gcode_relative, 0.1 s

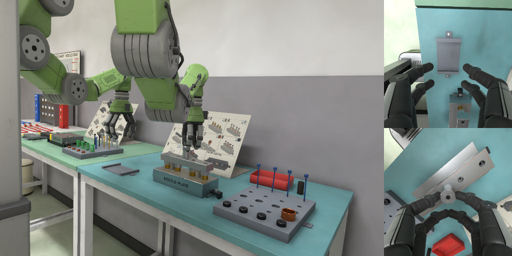R 509 12 122, 0 0 -100, 60 80 0, 22, tips 18 -18 146, 18 19 146, -18 6 141, -18 -5 141. L 433 336 128, 0 0 -100, 100 0 0, 54, tips 18 35 147, 18 -35 147, -18 -35 147, -18 35 146. Base. Camera -198 -546 299, 78 62 -12, 63 -78 6

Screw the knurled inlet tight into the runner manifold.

T1 G91 G1 X-4.2 Y-2.8 Z-0.1 A0.0 B0.0 C-12.6 S7.1
T2 G91 G1 X0.0 Y0.0 Z0.0 A0.0 B0.0 C0.0 S54.7
